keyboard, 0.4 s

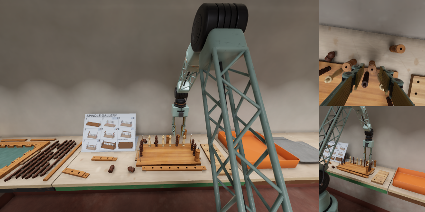R 157 513 760, 0 100 0, 100 0 3, 50. Base. Head -21 20. Camera 1482, 0 34 94, 100 0 0

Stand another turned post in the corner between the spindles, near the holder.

> f22 x40
